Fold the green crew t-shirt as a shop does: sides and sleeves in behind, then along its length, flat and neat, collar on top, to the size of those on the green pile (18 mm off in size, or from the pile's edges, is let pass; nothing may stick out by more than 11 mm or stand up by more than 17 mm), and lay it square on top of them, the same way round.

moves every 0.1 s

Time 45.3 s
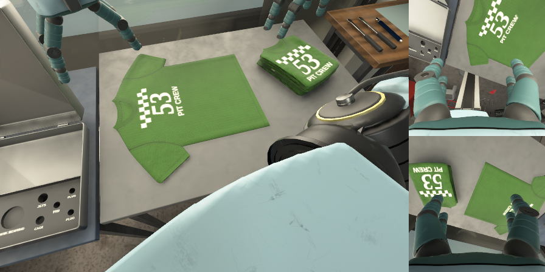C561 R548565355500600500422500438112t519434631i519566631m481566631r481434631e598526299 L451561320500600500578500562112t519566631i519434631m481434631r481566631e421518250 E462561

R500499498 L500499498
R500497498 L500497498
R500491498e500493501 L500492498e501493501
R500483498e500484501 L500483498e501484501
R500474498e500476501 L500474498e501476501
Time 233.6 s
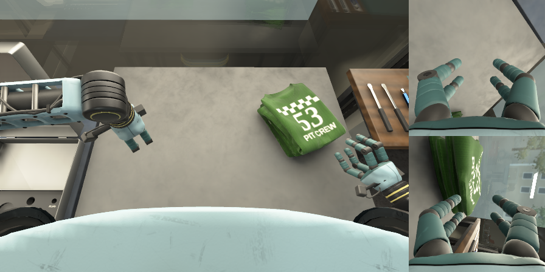C564 R609635308462524589491403522053t518465631i519534631m481534631r481466631e583600202 L455620313489597523448475582054t519535631i519465631m481466631r481535631e387559280 E500564

R513484509493499497500 L539502516508520503500t500501500i500498500m500498500r500502500
R513484509493499497500 L539502517508520503500m500499500
R513485509493499497500 L539502517507521503500t500499500i500502500m500502500r500498500
R513486509493499497500 L538502516507521503500t500495500i500507500m500507500r500493500
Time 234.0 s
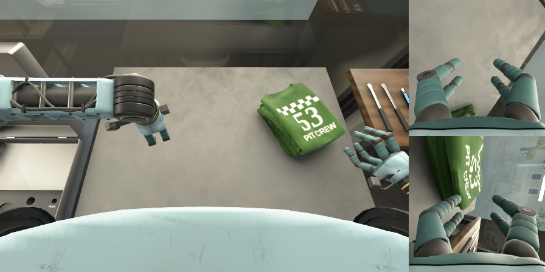C564 R613630312462532586487405530053t518465631i519534631m481534631r481466631e590596203 L467621320491594532469467589055t519536631i519465631m481465631r481535631e396561290 E500564

R512487509494500497500 L537502516507521503500t500499500i500501500m500501500r500499500
R512488508494500497500 L537503516508521503500t500499500
R510489508495500498500 L536503516508520502500i500499500m500499500r500501500
R510489509495500498500 L535503516508520501500t500499500
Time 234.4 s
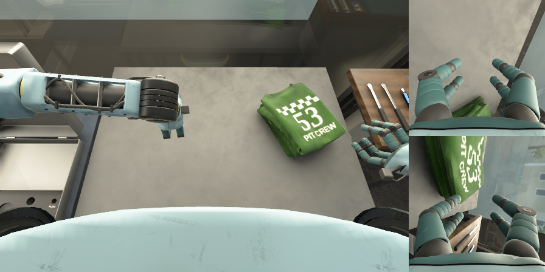C564 R617627315462539584484408536053t518465631i519534631m481534631r481466631e597593204 L480622325496591541491459591051t519534631i519466631m481466631r481534631e405562297 E500564

R509490510496500498500 L534503516508520499500i500501500m500501500r500499500
R509490510496500498500 L534504516508521497500t500496499i500507499m500507499r500493499
R509491510496500497500 L533505517508520496500t500499500i500501500m500501500r500499500e513499507
R509490510495500497500e519487508 L533506517509520496500t500494500i500509499m500509499r500491499
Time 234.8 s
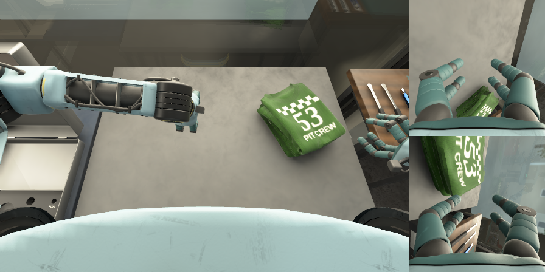C564 R620624318463544582482410540053t518465631i519534631m481534631r481466631e602590207 L491624331508587548511451587046t519531631i519470631m481470630r481530631e411563300 E500564

R509490511495500498500e519487509 L533507517509520496500t500500501i500500501m500500501r500500501
R509491511495500498500e518487510 L533507517509521497500t500500501
R509491512496500498500e517489512 L532508517508521497500t500500501i500498501m500498501r500502501
R508491512496500498500 L532508517508521496500t500499500i500499500m500499500r500501500
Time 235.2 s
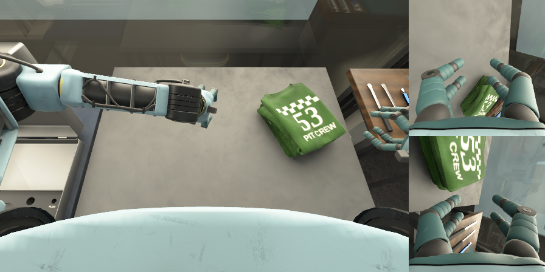C564 R623622322464550579480413545053t518465631i519534631m481534631r481466631e608586210 L503626338522582553528443577043t519530632i519471631m481471631r481529631e416563302 E500564

R508491513496500498500 L530509516508520496500i500502500m500502500r500498500
R508492513496501498500 L529509515508520496500i500501500m500501500r500499500
R508492513495501497500 L528508515509520496500t500498500i500502500m500502500r500498500
R508492514495500497500 L527508514509520496500t500499500i500501500m500501500r500499500
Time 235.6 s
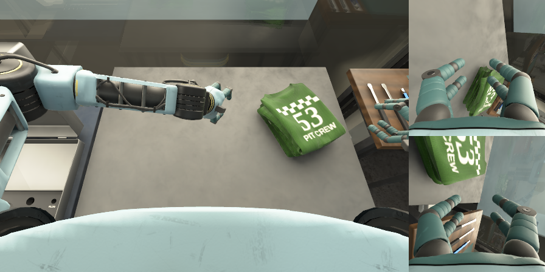C564 R626619327466555577478416550053t518465631i519534631m481534631r481466631e613582214 L513629343537576553542435563040t519528631i519472631m481472631r481528631e419565303 E500564

R508492514495500497500 L525509513508520496500t500499500i500502500m500502500r500498500
R508493515496500498500 L524509512507519495500i500501500m500501500r500499500
R507493515496500498500 L522509511506519494500t500499500
R507494515496500498500 L521509510506518493500
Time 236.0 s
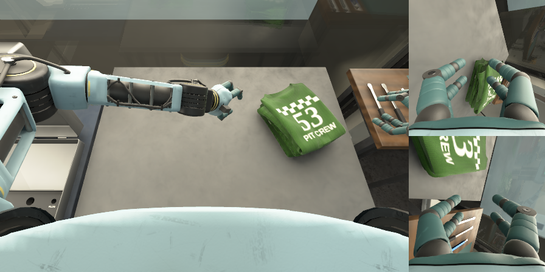C564 R629617332467559574476419554053t518465631i519534631m481534631r481466631e617579220 L522632347552570549551428548039t519528631i519473631m481473631r481527631e423566304 E500564

R507493515495500498500 L520509510505518492500
R508494515495500498500 L519509510505518492500
R508494515495500497500 L517510509505518492500
R508494516495501497500 L516510509505518492500
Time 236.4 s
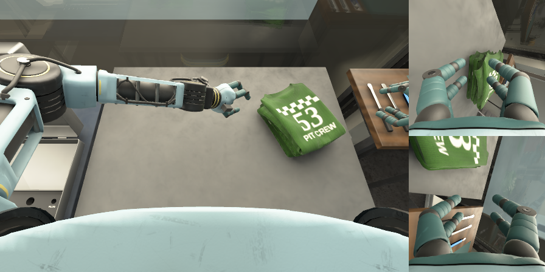C564 R632616337468564570474423558053t518465631i519534631m481534631r481466631e621575226 L529635350567562541553422533038t519527631i519473631m481473631r481527631e427567305 E500564

R507495515496501497500 L514509507505517493500
R504496511 L509506505503512495500
R502497505499500499500e505490509 L504502503
Re503494504
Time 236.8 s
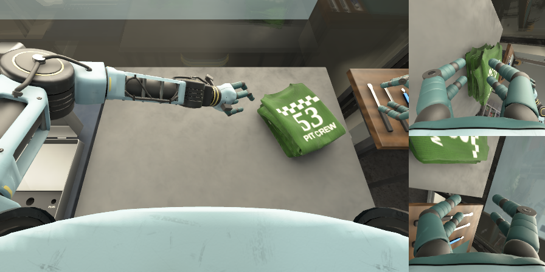C564 R634615340470567568473426561053t518465631i519534631m481534631r481466631e623571231 L532637352575558534553418523038t519527631i519473631m481473631r481527631e431566306 E500564

hold
hold
hold
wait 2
R497499499 L498500498
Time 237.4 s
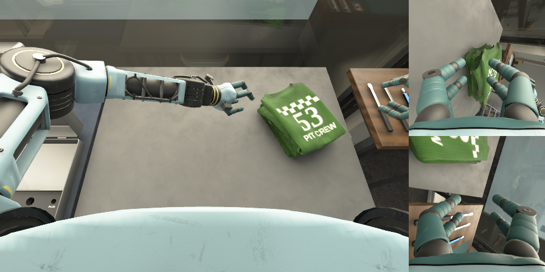C564 R634615341470567568472426561053t518465631i519534631m481534631r481466631e624570231 L532637352575557533552418523038t519527631i519473631m481473631r481527631e432565306 E500564

hold
hold
L498499499
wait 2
L501501499t500499500i500501500m500501500r500499500
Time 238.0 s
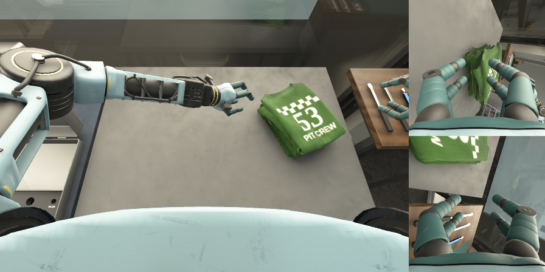C564 R633615341470567568472426561053t518465631i519534631m481534631r481466631e624570231 L532637352575557533552418523038t519527631i519473631m481473631r481527631e431566306 E500564

L503503500500500501500i500502500m500502500r500498500
L505504500t500495498i500507498m500507498r500493498
L506505501t500498500i500502500m500502500r500498500
L506506502500500502500
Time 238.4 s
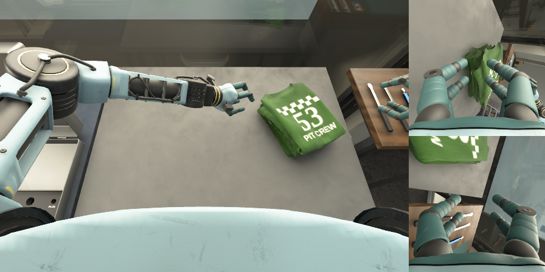C564 R633615341470567568472426561053t518465631i519534631m481534631r481466631e624570231 L534638352574558533553419524031t519524630i519477631m481477630r481523630e434566306 E500564

L507507503i500500501m500500501r500500501
L508507503499500502500i500499500m500499500r500501500
L508507504t500499500i500501500m500501500r500499500
L509506505499500502500m500500499
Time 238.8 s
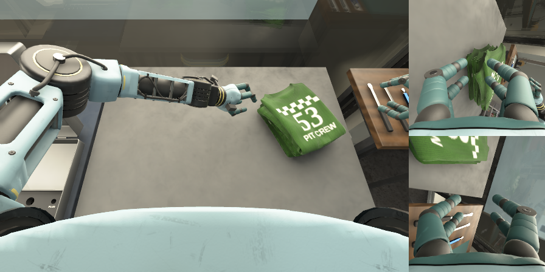C564 R633615341470567568472426561053t518465631i519534631m481534631r481466631e624570231 L536641354573560533555420524032t519524631i519476631m481476631r481524631e439565307 E500564

L509506505t500499500i500502500m500502500r500498500
L510506504500500502500i500501500m500501500r500499500
L509505504t500499500i500501500r500499500
L509504504499499502500
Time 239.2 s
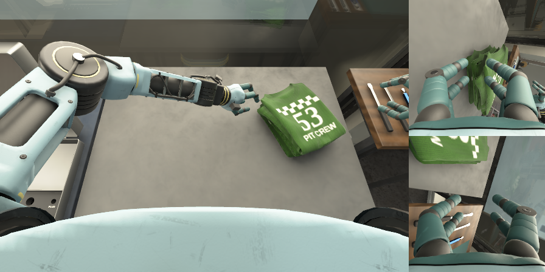C564 R633615341470567568472426561053t518465631i519534631m481534631r481466631e624570231 L540643356572561532556421525030t519523631i519477631m481477631r481523631e446564307 E500564

L509503504t500499500i500502500m500501500r500498500
L509502503i500501500r500499500
L509502503500500501500t500499500i500502500r500499500
L508501503i500499500r500501500
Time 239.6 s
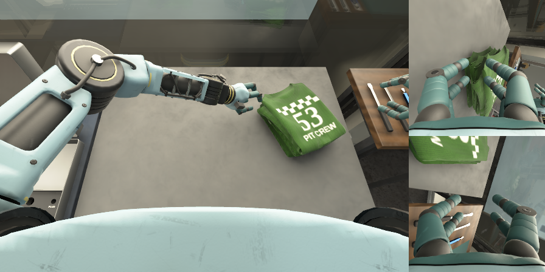C564 R633615341470567568473426561053t518465631i519534631m481534631r481466631e624570231 L543645357571563532557422526027t519522631i519479631m481478631r481521631e453563306 E500564

L509501503500500501500i500499500
L509501503i500499500
L509500503
L509500503500500501500
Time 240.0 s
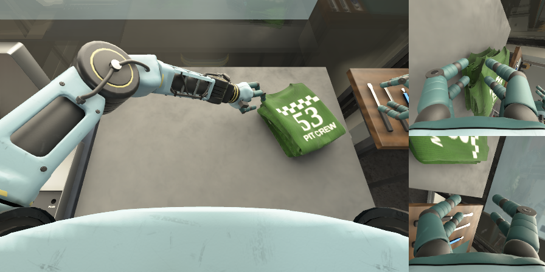C564 R633615341470567568472426561053t518465631i519534631m481534631r481466631e624570231 L546645359570563532558423526028t519522631i519478631m481478631r481522631e459562305 E500564

L508499503r500499500
L506499502
hold
hold
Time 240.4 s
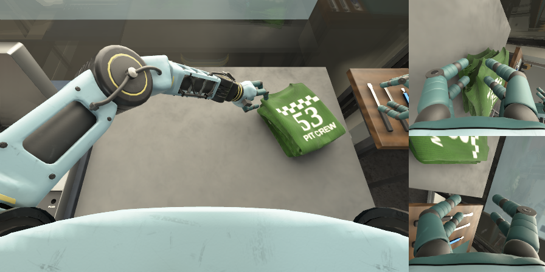C564 R633615341470567568473426561053t518465631i519534631m481534631r481466631e624570231 L548645360570564532559423526028t519522631i519478631m481478631r481522631e464562304 E500564

hold
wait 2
L499499498
L498499497
hold
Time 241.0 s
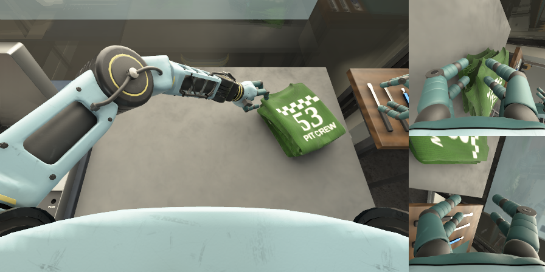C564 R633615341470567568472425561053t518465631i519534631m481534631r481466631e624570231 L548645360570564532559423526028t519522631i519478631m481478631r481521631e464562304 E500564

hold
hold
L503499500
L506498501
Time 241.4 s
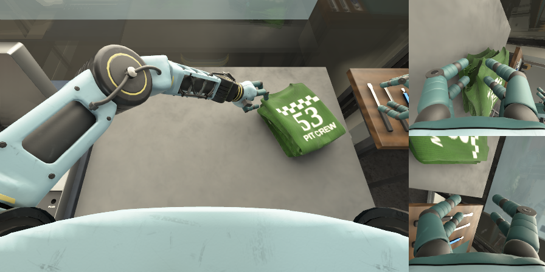C564 R633615341470567568472425561053t518465631i519534631m481534631r481466631e624570231 L548646360570564532559423526028t519522631i519478631m481478631r481521631e464562304 E500564

L509498502
L509497502
L508498501
L507498501
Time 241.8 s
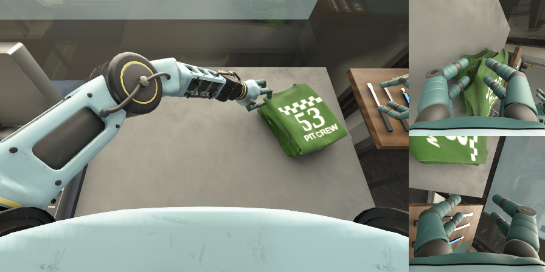C564 R633615341470567568473426561053t518465631i519534631m481534631r481466631e624570231 L552645361570564531559423526028t519522631i519478631m481478631r481521631e468563302 E500564

L506499501
L505498501
L505498500
L504498499
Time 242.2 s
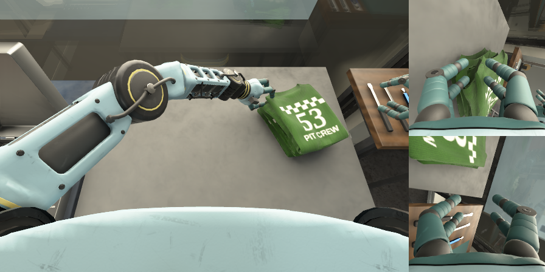C564 R633615341470567568472426561053t518465631i519534631m481534631r481466631e624570231 L554645362570564531559423526028t519522631i519478631m481478631r481521631e470565300 E500564

L502499499
Lm500501501
hold
L499499499
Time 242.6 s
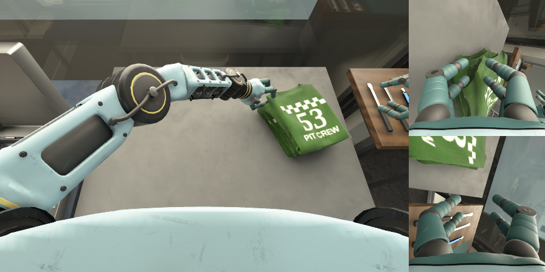C564 R633615341470567568472426561053t518465631i519534631m481534631r481466631e624570231 L555645362570564532559423526028t519522631i519478631m481478632r481521631e471566300 E500564

hold
Lt500497499i500504499m500505498r500496499
Lt500494498i500509497m500510496r500491497
Lm500510497r500492498e498505499
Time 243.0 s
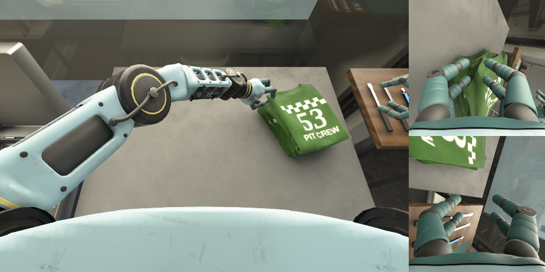C564 R633615341470567568472425561053t518465631i519534631m481534631r481466631e624570231 L555645362570564532559423526021t519519630i519481630m481482630r481518630e471566299 E500564

Lt500495499i500507498m500508498r500493498
L498499499500500499500t500496500i500506499m500506499r500494499
L498499499t500502501i500498501m500498501r500501501
Lt500498500i500503500m500504500r500496500
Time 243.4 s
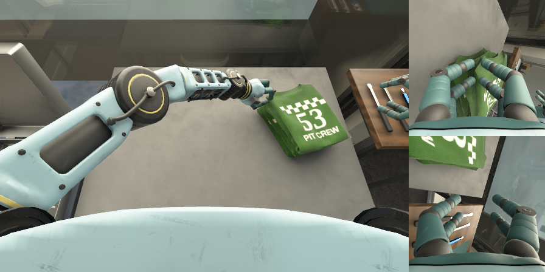C564 R633615341470567568472425561053t518465631i519534631m481534631r481466631e624570231 L555645362570564531558423526010t519515630i519488628m481490629r481511629e470568299 E500564

L498498498501500499500t500501501i500498502m500498502r500502502
Lt500496499i500504499m500504499r500495499
L498498498501500499500t500498501i500500502m500498502r500501502
Lt500498501i500501501m500500501r500499501
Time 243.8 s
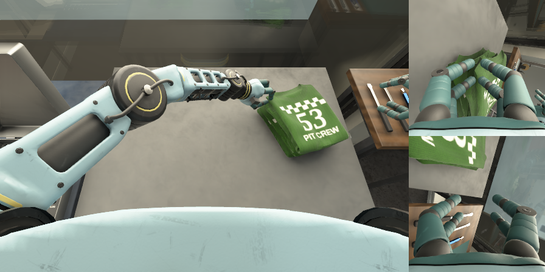C564 R633615341470567568473425561053t518465631i519534631m481534631r481466631e624570231 L555645362571563532558422525007t519513630i519489629m481490629r481510630e469568300 E500564

L498499498500500499500t500498502i500501502e496506500
L498499498500500498500t500496501i500503501m500503501r500496501
Lt500495500i500504501m500504501
Lt500494499i500505500m500504500r500495500
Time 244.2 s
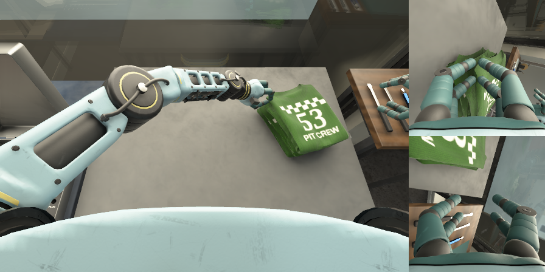C564 R633615341470567568473425561053t518465631i519534631m481534631r481466631e624570231 L555645362572562532556422526002t519509632i519491631m481491631r481509631e467569300 E500564

Lt500494500i500505500m500505500r500494500
Lt500495500i500506500m500506500r500493500
Lt500494499i500506499m500507499r500493499
Lt500496499r500494498
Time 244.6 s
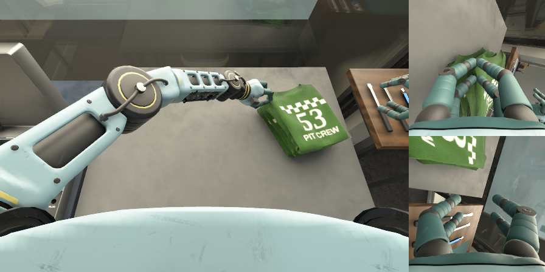C564 R633615341470567568472425561053t518465631i519534631m481534631r481466631e624570231 L555645362572562532556421525000t519504632i519493633m481492633r481507633e467569300 E500564

Lt500492497i500511495m500512495r500487494
Lt500487494i500519490m500519490r500480489
Lt500483491i500526485m500527485r500472484
Lt500483490i500526484m500527484r500472483
hold
Lm500527484
Lr500472483
Li500526485
Lr500475485
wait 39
R498498498499500500500t500499500i500501500m500501500r500498500
R495498496498500499500i500502500m500502500 L497499498501500500500t500486492i500523487m500522487r500478487
R492498495496500499500t500497500i500504500m500504500r500497500 L495498498t500494496i500513493m500511493r500489493
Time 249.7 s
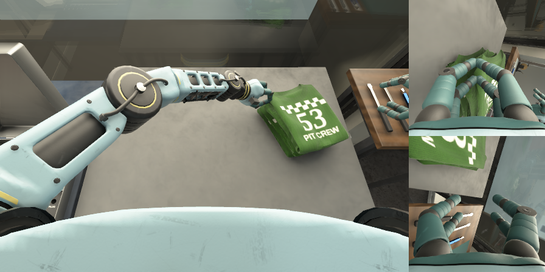C564 R633615340470567568472426561054t518465631i519535631m481535631r481465631e624570231 L555645362572562532556421525000t519503631i519493632m481494632r481505632e467569300 E500564

R488498495494500498500 L493498497501500499500t500505499i500499498m500498498r500503498
R485498496492501497500t500496500i500504500m500504500r500496500 L491498496t500505500i500497499m500497499r500504499
R482499497490501496500 L489498495501500498500t500507500i500493499m500493500r500507500
R480500498490501496500t500496500i500504500m500504500r500496500 L488497494t500506500r500506500
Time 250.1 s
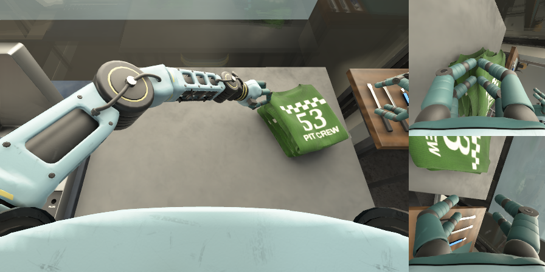C564 R629615339472573562471432567062t518461631i519539631m481539631r481461631e624567231 L552645361572561533556421525003t519509631i519491631m481491631r481509631e463568302 E500564

R478500499490501496500r500497500 L486496493501500498500t500505500i500495500m500494500r500506500
R476501501490501496500t500496500i500504500m500504500r500496500 L485496492t500504500i500496500m500495500r500505500
R475501502490501496500 L484496492501500498500m500497500
R474502503490501496500t500496500i500504500m500504500r500495500 L484496492t500503500i500497500m500497500r500503500
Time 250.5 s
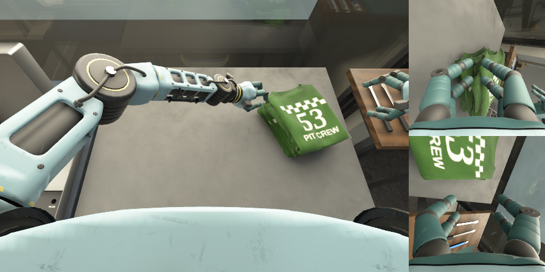C564 R622616340477581554469442575070t518457631i519543631m481543631r481458631e626563234 L548644359573559534554419524014t519515631i519485631m481485631r481515631e455567305 E500564

R474502503491501496500 L484496493501500498500
R473502503491501496500t500496500i500504500m500504500r500496500 L485496493t500502500i500498500m500498500r500502500
R473503503490501496500r500497500 L486497493501501497500
R474503504490501496500t500496500i500505500m500505500r500496500 L486497492501501497500t500501500i500498500m500499500
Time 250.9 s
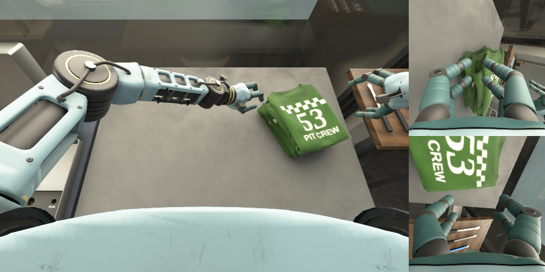C564 R614617341481587545467451581078t518453631i519546631m481546631r481453631e628557240 L544643357574557534553418523019t519518631i519483631m481482631r481518631e448567306 E500564

R476503504490501496500 L486498492501500496500m500499500r500501500
R477503503491501496500 L486498491501500496500t500501500m500499500r500501500
R478504502491501496500i500501500m500501500 L486499490501500496500i500499500m500499500
R478504502491501496500 L487498489t500501500i500499500m500499500r500501500
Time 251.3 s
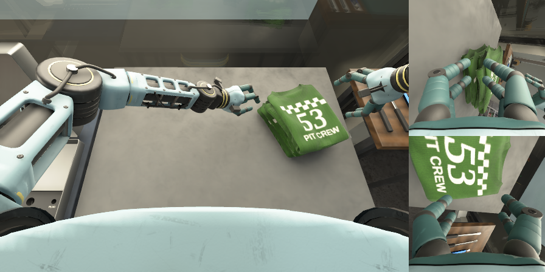C564 R606619342486593535466462586083t518450631i519550631m481550631r481451631e628549249 L539642354577554535549416522021t519519631i519481631m481481631r481518631e440571305 E500564

R479505502491502497500 L487498489502500497500t500501500m500499500r500501500
R479506503491502497500 L488498489502500497500t500501500i500499500m500499500r500502500
R479508502491501497500e488473536 L488499490502500496500t500501500i500499500m500499500r500501500
R478508502491501497500e484471539 L488498490501500496500t500501500i500498500m500498500r500501500
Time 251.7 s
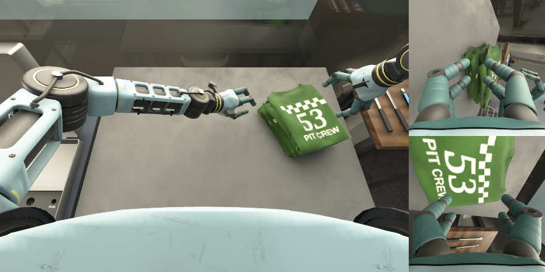C564 R600621343490596526467473590084t518450631i519550631m481550631r481451631e625541260 L536642351578551536547414520023t519520631i519480631m481480631r481520631e433574303 E500564

R479509502491501497500 L488499490501501496500t500501500i500499500m500499500
R480509502491501497500 L490498491501501496500t500501500i500499500m500499500r500501500
R481510502491501497500 L492499492502501497500t500501500i500499500m500499500
R482510502491501497500e479488534 L493499493502500497500t500501500r500502500
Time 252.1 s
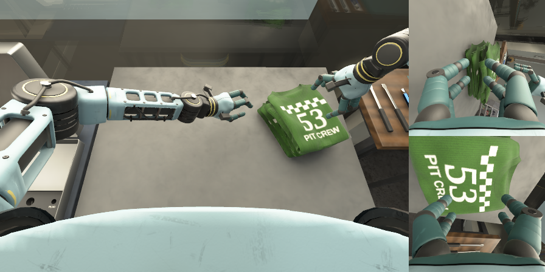C564 R594625343494599516467483593084t518450631i519550631m481550631r481451631e620534271 L533641348580547536543412519026t519521631i519479631m481479631r481521631e428577301 E500564

R484510502491501497500e478490533 L495499495502500497500t500501500i500499500m500499500
R486510501491501497500e477492532 L495500496501500497500
R489509501491501497500e478495529 L497499497501500497500
R491508501491501497500e479497526
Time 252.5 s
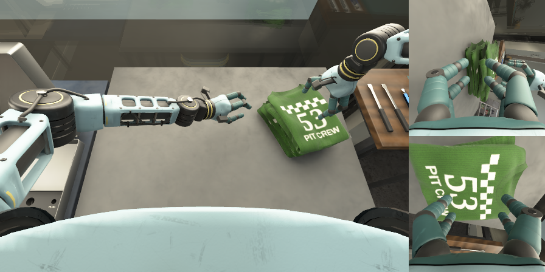C564 R589628344498600505468494595084t518450631i519550631m481550631r481451631e613531281 L532641347582544537541410518027t519522631i519478631m481478631r481522631e425581298 E500564

R494508500493501497500e483499520
R495507499
R496507499498500499500
R497507499
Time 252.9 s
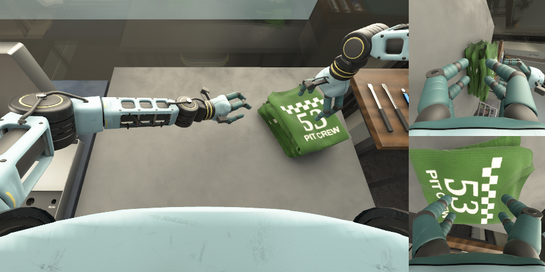C565 R588631344500600499469501595084t518450631i519550631m481550631r481451631e609531286 L532641347582544537540410517027t519522631i519478631m481478631r481522631e425582297 E500564

R497507499498500500500
R497506499
R498506499498500499500
R498506499
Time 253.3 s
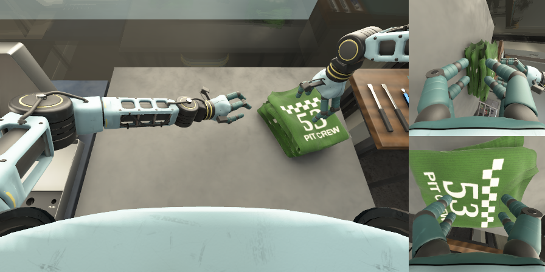C564 R587633344500600497469503595084t518450631i519550631m481550631r481451631e607532288 L532641347582544537540410517027t519522631i519478631m481478631r481522631e425582297 E500564

R498506499498500499500
R498505499
R499504499
hold
